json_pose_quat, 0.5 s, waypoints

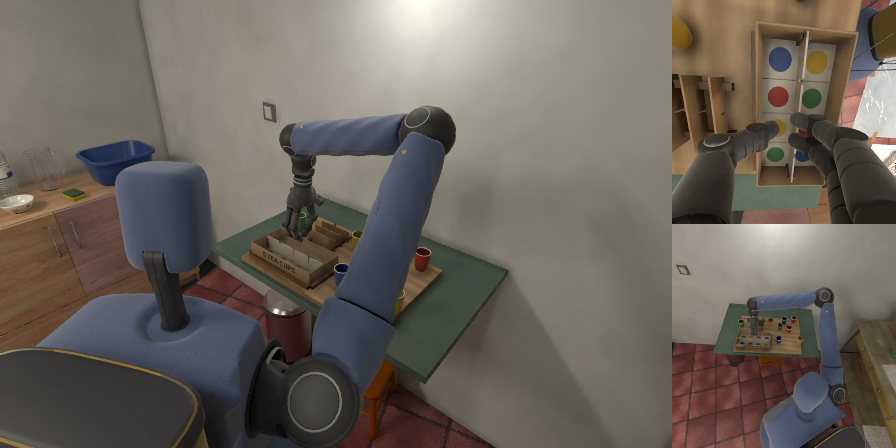R 741 17 123, -6 4 -100, -89 44 7, 12, tips 0 -18 176, 15 17 178, -15 17 178. Camera -330 -344 803, 85 19 -49, 23 -97 2
{"arm": {"position": [0.741, 0.017, 0.123], "rotation": [0.017, 0.526, -0.850, -0.033], "gripper": 0.012, "thumb": [0.000, -0.018, 0.176], "index": [0.015, 0.017, 0.178], "middle": [-0.015, 0.017, 0.178]}}

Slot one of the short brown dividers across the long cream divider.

{"arm": {"position": [0.844, -0.024, 0.129], "rotation": [0.022, 0.522, -0.852, -0.033], "gripper": 0.011, "thumb": [0.000, -0.017, 0.176]}}
